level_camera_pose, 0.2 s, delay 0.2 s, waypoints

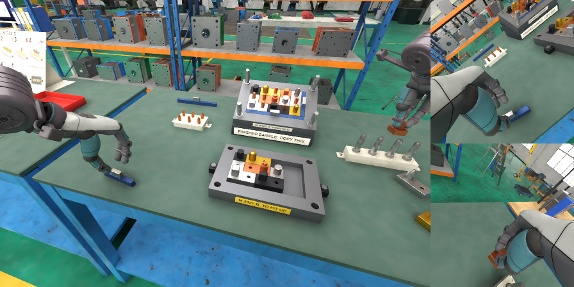R 573 316 521, 0 100 0, 93 0 36, 7, tips 22 44 153, 33 69 154, 8 73 155. L -270 357 385, 0 100 0, -43 0 -90, 27, tips 21 -34 153, 34 -82 155, 9 -82 154. Base. Camera 425, 0 61 79, 100 0 0
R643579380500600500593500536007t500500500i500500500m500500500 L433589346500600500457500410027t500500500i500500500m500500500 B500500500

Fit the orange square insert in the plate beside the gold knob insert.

R623569375500600496595502531000t500514495i499495498m500491496 L432589346500600500457500410028
